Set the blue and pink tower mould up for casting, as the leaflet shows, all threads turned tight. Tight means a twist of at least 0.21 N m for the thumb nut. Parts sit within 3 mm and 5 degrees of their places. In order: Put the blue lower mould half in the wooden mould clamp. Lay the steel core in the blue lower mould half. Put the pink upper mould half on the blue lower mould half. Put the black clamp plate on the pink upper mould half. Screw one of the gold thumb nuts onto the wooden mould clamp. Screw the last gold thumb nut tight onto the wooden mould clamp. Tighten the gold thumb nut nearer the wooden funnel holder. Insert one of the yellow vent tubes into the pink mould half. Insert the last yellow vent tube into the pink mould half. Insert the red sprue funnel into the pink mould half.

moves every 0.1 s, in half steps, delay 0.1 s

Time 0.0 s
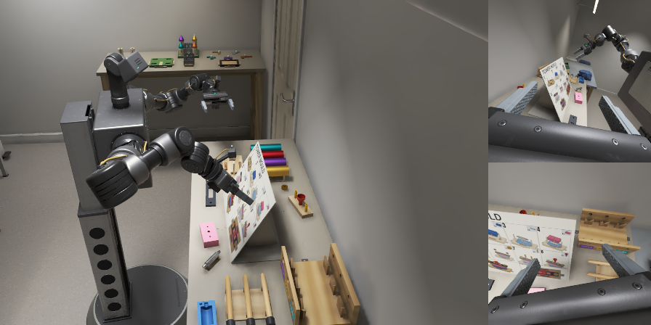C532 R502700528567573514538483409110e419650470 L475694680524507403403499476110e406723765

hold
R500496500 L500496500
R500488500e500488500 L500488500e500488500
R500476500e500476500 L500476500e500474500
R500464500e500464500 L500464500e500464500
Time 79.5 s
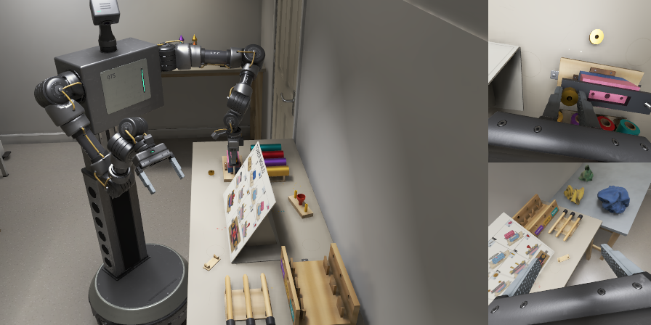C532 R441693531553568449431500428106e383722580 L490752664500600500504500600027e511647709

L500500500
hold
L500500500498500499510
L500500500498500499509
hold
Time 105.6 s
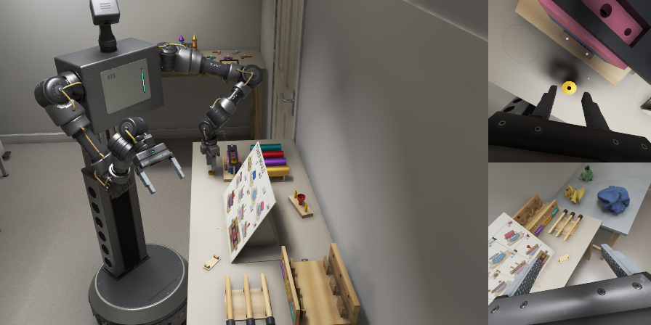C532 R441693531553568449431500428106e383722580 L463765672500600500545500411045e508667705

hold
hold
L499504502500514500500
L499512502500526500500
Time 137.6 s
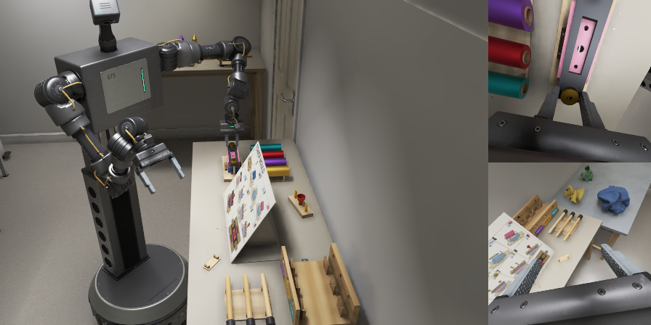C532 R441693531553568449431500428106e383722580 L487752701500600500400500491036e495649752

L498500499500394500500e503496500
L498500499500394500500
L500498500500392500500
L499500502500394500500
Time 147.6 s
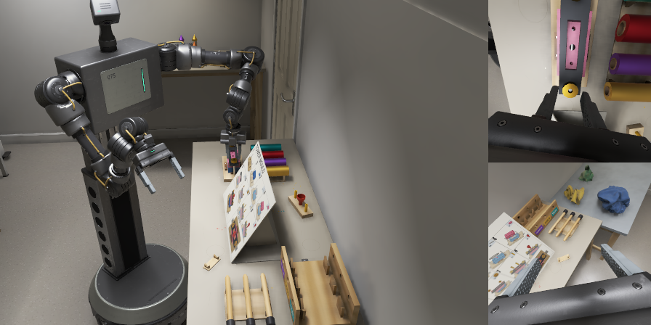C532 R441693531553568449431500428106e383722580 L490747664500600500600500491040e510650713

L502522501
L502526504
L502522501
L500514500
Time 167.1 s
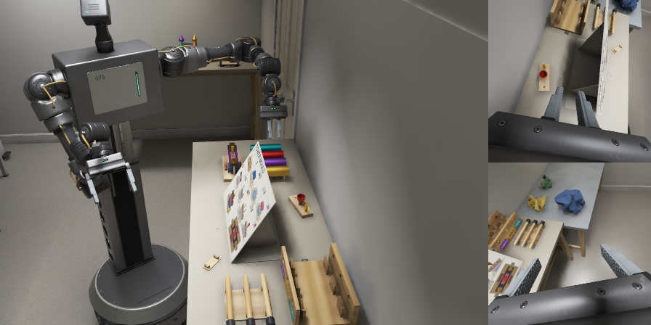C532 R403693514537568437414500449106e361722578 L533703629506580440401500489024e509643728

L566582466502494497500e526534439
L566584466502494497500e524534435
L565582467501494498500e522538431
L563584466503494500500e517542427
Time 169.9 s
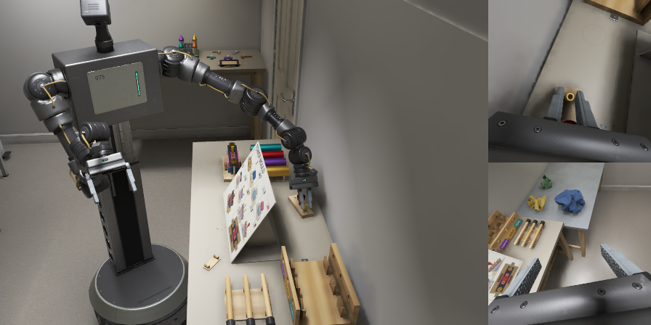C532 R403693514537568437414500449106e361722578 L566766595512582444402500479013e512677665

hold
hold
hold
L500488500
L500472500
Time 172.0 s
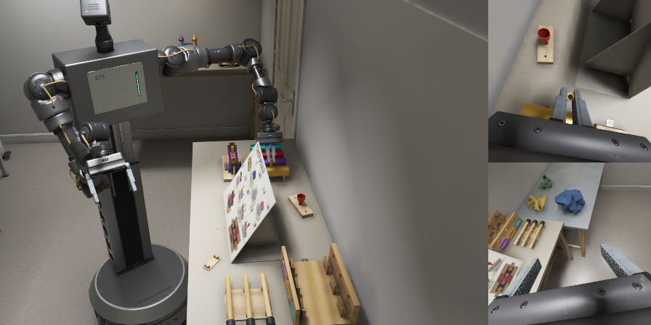C532 R403693514537568437414500449106e361722578 L530742648507582443401501488010e507646731

L411498567e469456545
L408498560500502500500e470466537
L407498556
L403500553500502500500
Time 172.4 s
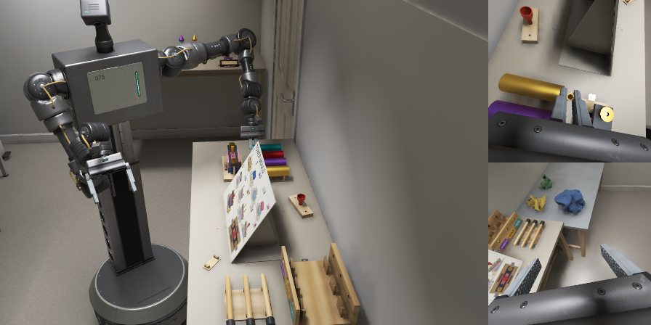C532 R403693514537568437414500449106e361722578 L511741662507582443401501490010e500637741

L406500550
L414502544
L441514532
L469526516
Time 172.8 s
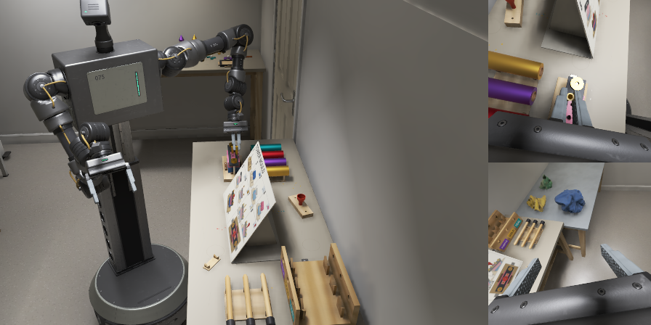C532 R403693514538568437414500449106e361722578 L492742672506582443400501490010e496631744

L491522505502502501500
L499510502
hold
hold
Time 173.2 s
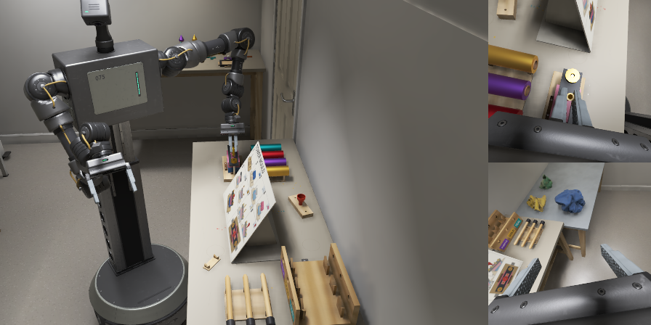C532 R404693514537568437414500449106e361722578 L490745673505582443400500491010e498634743

hold
hold
L500508500497500500500
L502516501
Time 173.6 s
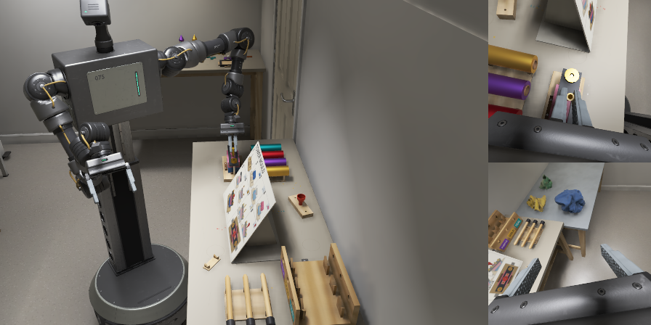C532 R403693514537568437414500449106e361722578 L490745673506582443400500491010e498634743

L500520500
L500518500
L498518499
L500516500
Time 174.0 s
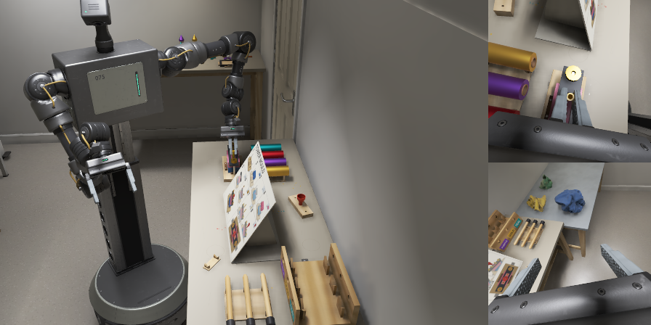C532 R403693514537568437414500449106e361722578 L490749674505582442400500491010e499637742

L500510500
hold
hold
L500502500500500500514
hold
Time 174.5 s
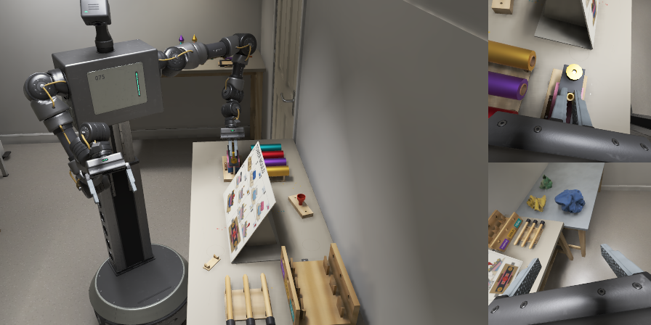C532 R403693514537568437414500449106e361722578 L490751674505581442400500491010e500639741

hold
hold
hold
hold
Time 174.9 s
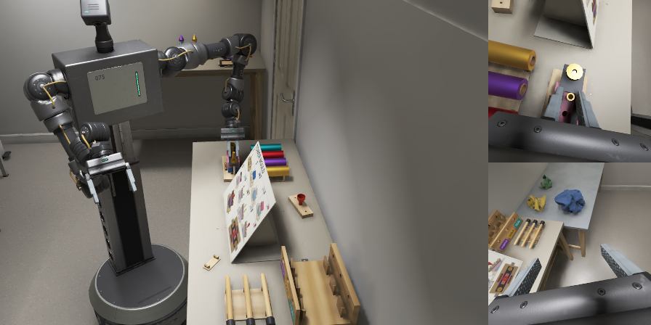C532 R403693514537568437414500449106e361722578 L490751674505582442400500491024e500639741

hold
hold
L500498500
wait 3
L498482512
L498464524500500500527
L508450529
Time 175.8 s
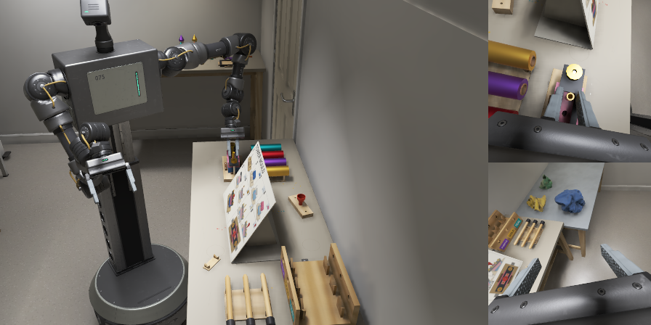C532 R403693514537568437414500449106e361722578 L490750674505581442400500491024e500638741

L522444520
L552452496497498500500
L579468468e489488507
L592484448497498500500
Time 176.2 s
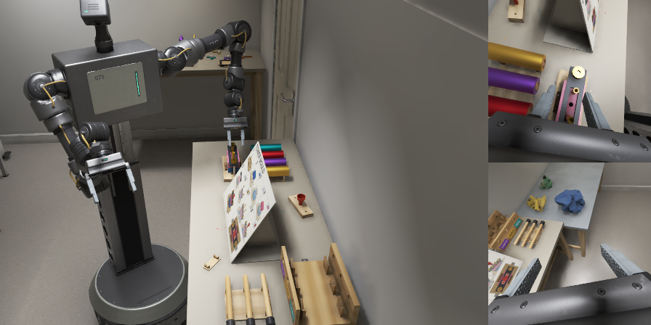C532 R403693514538568437414500449106e361722578 L495739678506581442400500490051e494626746

L593494441496498499500
L587504436493496499500
L581508431491496498500
L576514428491496498500
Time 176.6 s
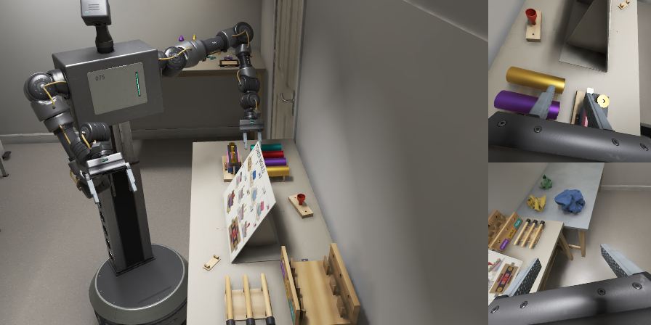C532 R403693514537568437414500449106e361722578 L514737666507579439401500489051e497631743

L574520423491496498500
L572524422491494498500
L571526424491494498500
L570526423490496497500
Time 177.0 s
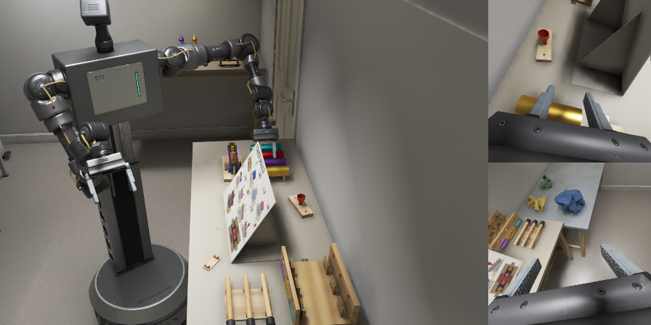C532 R403693514538568437414500449106e361722578 L528741652509575435401499486051e505643735

L570526423490496497500
L568526424491494498500
L568524424491494498500
L566524427493494497500e520550427
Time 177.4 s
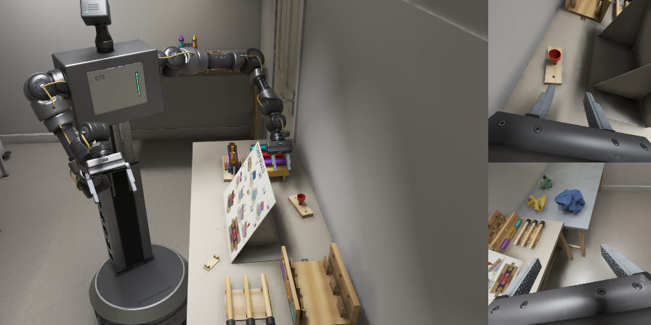C532 R403693514537568437414500449106e361722578 L543746635512570430401499483051e510657722

L559522432493496497500
L547518448493496497500
L530514465
L515504484498498499500
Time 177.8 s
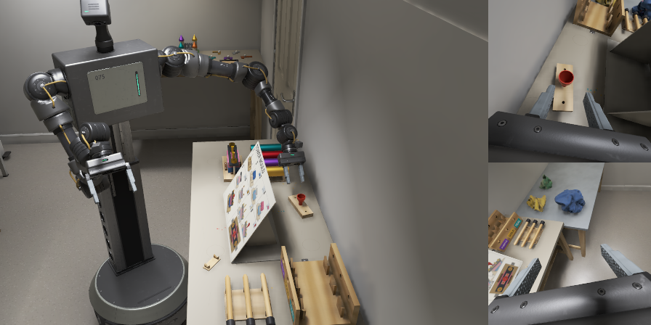C532 R403693514537568437414500449106e360721578 L558752619515565426402499480051e513667708

hold
hold
L500500500
hold
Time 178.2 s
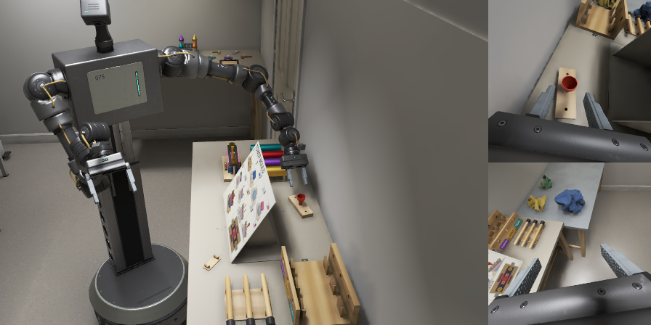C532 R403693514537568437414500449106e360721578 L560753617516565425402500479051e514668705

hold
L503512487
L504526473
L507534462
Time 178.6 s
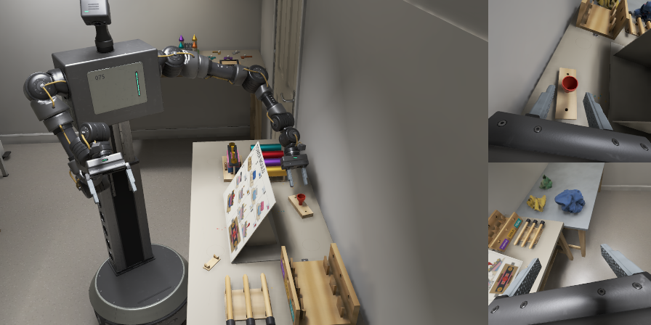C532 R403693514537568437414500449106e360721578 L560754616516565425402500479051e514669704

L508536461
L507532462
L505526471
L502514484
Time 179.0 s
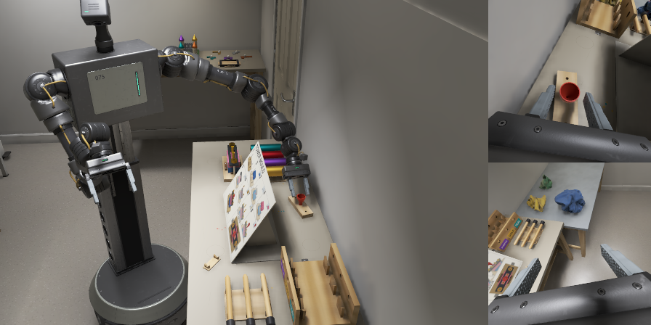C532 R403693514537568437414500449106e360721578 L562761608516565425402499479051e513676694

hold
hold
L500500500498500499460
L500500500498500499460
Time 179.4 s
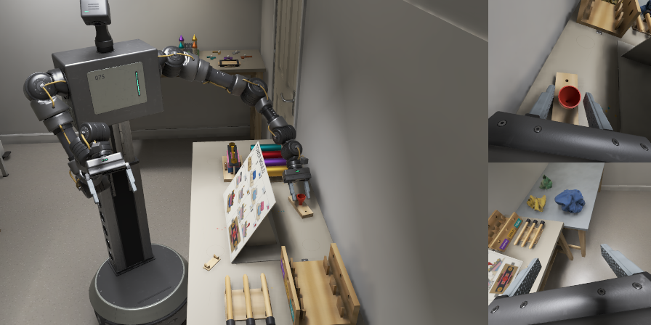C532 R403693514537568437414500449106e360721578 L562763606516565425402500479051e513678691

L500500500500500500460
L500500500500500500460
L500500500500500500490
L498500499500500500490
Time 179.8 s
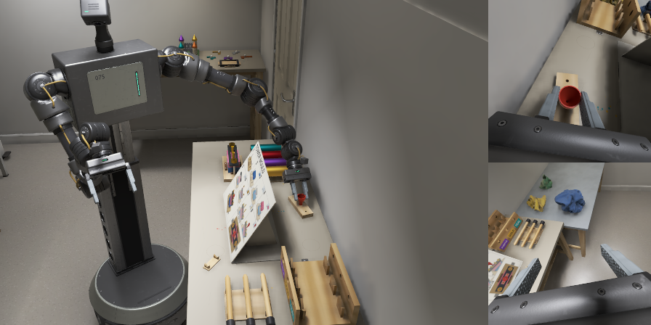C532 R403693514537568437414500449106e360721578 L562763606516564425402500479035e513678691

L498500499500500500490
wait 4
L499488502
L499472502
L499450504
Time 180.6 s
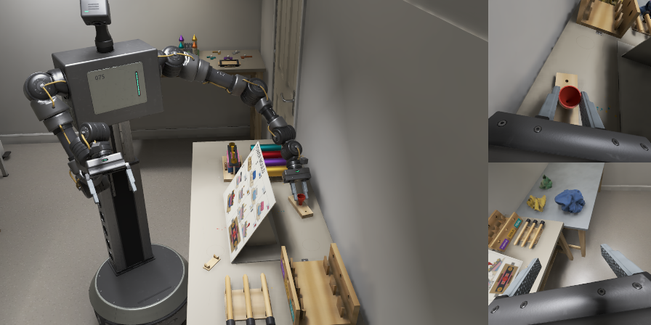C532 R403693514537568437414500449106e360722578 L562763606516564425402500479035e513678692

L493436512
L475438541
L457448570
L446458587499498502500
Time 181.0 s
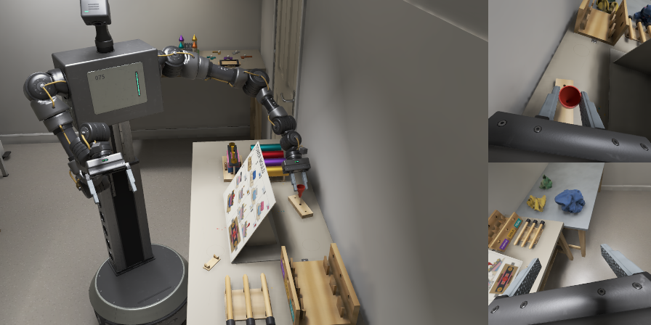C532 R403693514537568437414500449106e360721578 L560751609517564425402500479035e514669701

L443460587
L438466584
L434472583500500500500
L429480579
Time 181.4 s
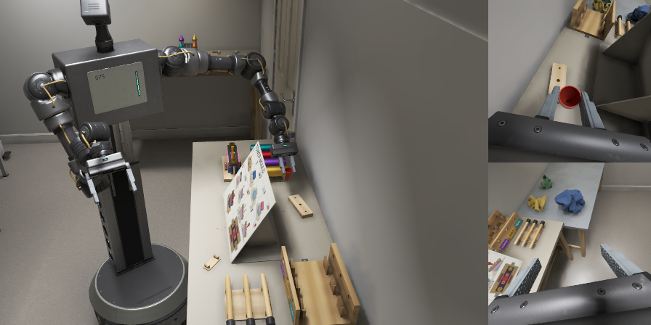C532 R403693515537568437414500449106e360721578 L548742628517564425403500477035e511657721

L426484577
L423488574500500500500
L420492574500498500500
L417496572
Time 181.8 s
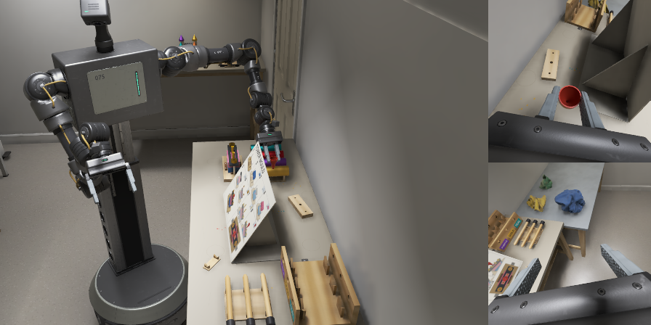C532 R403693514537568437414500449106e360721578 L534739643518564425403500477035e505645734

L415498571e479468529
L415500568499500502500e481476523
L415502568e486480517
L414504569e491486511
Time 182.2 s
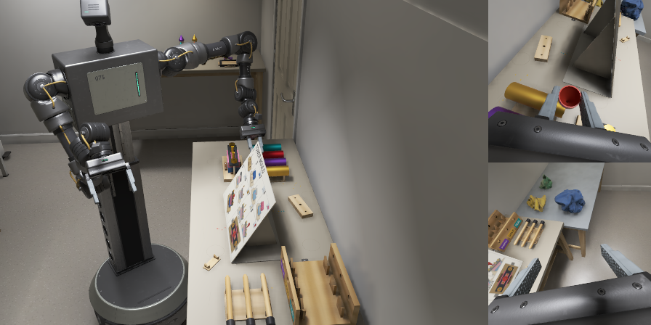C532 R403693514537568437414500449106e361722578 L514738660519564426403500476035e501637740

L415502568500500500500
L418502565
L427504557500498500500
L449516538
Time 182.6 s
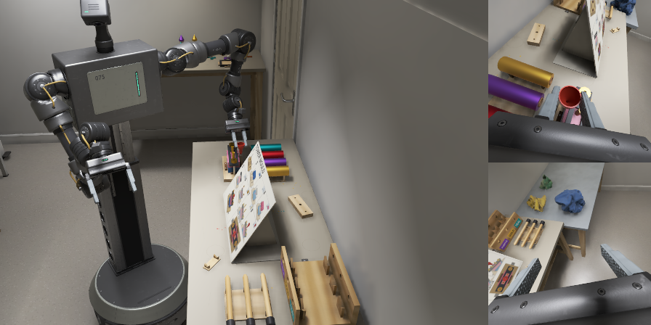C532 R403693514537568437414500449106e361722578 L497738675519564426403500475035e499636742

L474526520
L491522505
hold
L500502500
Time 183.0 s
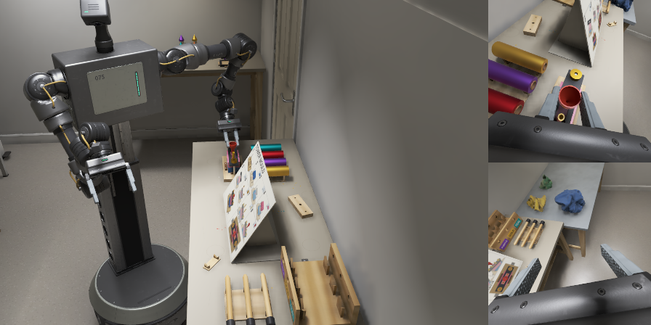C532 R403693514537568437414500449106e361722578 L489742680519564426403500475035e501642740

hold
hold
L500508500
L502518501
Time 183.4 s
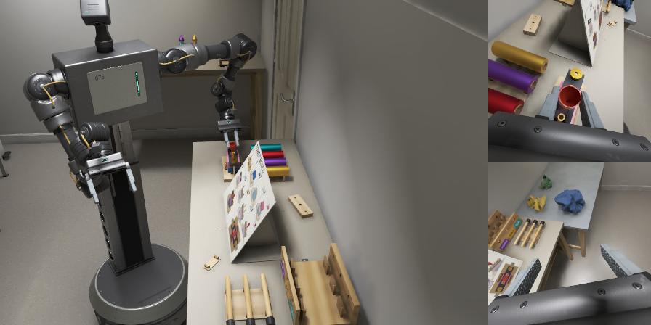C532 R403693514538568437414500449106e361722578 L489742680519564426403500475035e501642740

L500520500
L500520500
L500518500
L500516500
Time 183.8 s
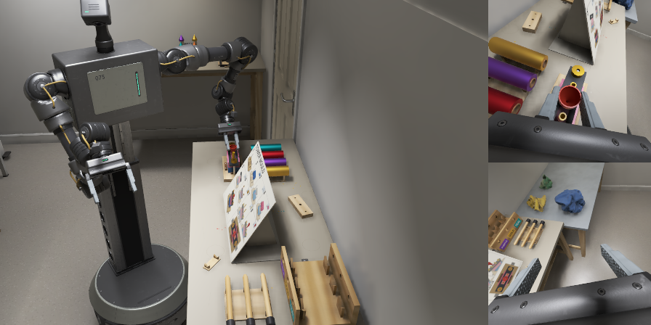C532 R403693514537568437414500449106e361722578 L490746680519564426403500475035e502647739

L500510500
hold
hold
hold
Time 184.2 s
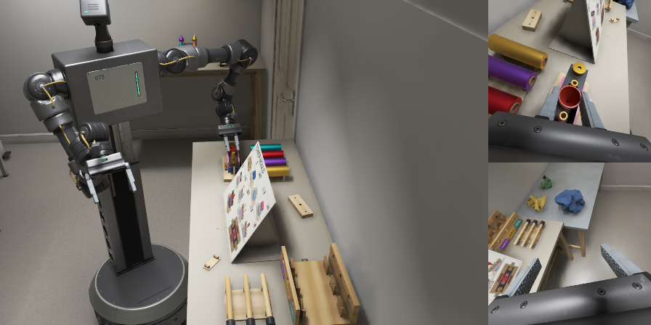C532 R403693514538568437414500449106e361722578 L490748680520564426403500474035e502649738

L498504499502500501512
hold
hold
L500502500
hold
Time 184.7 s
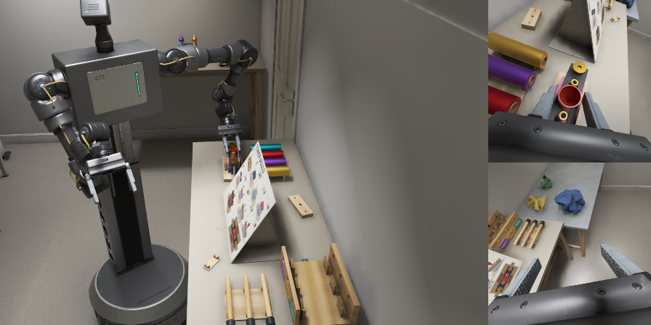C532 R403693514537568437414500449106e361722578 L490749680519564426403500474047e502649738

hold
hold
L496486512
L492472527
L489460540498500499500
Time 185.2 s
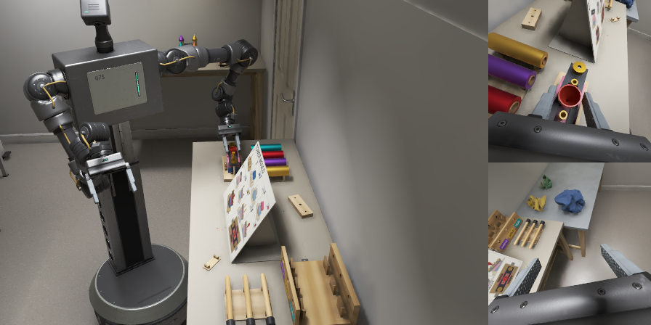C532 R403693514537568437414500449106e361722578 L489748681519564426403499474047e502648738

L491454547
L493448561
L497444572
L500446574
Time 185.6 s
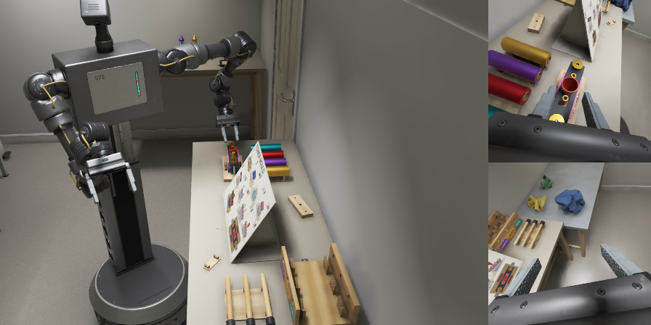C532 R403693514537568437414500449106e361722578 L487738691520564426403500474047e500639741

L502452568
L502464552
L504476537
L501488518
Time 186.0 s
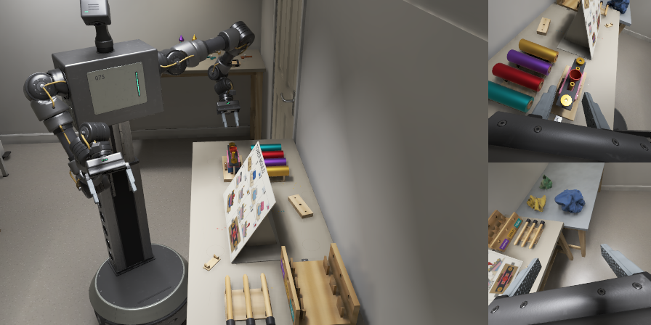C532 R403693514537568437414500449106e361722578 L488728706520564426403500475047e498629742

L501496506
L500500500
hold
hold
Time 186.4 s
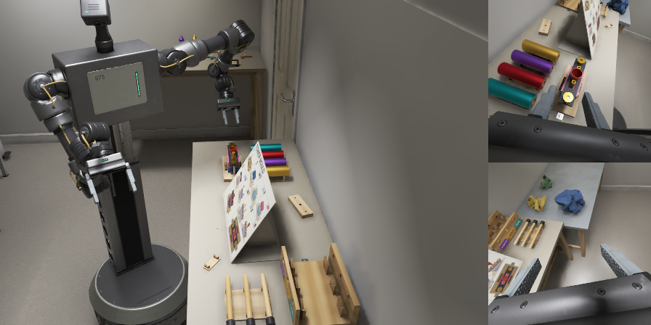C532 R403693514537568437414500449106e361722578 L488727708520564426403500474047e498628743

hold
hold
hold
hold
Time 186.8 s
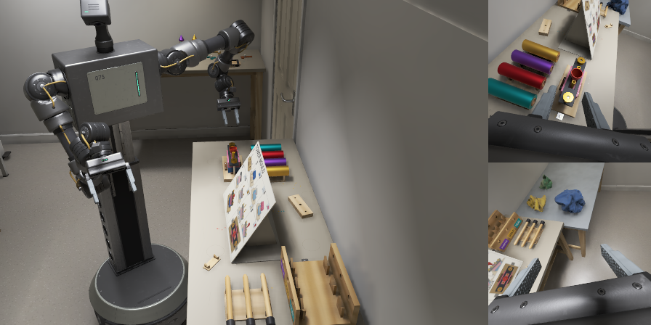C532 R403693514537568437414500449106e361722578 L488727708520564425403500474047e498628743

hold
hold
hold
hold
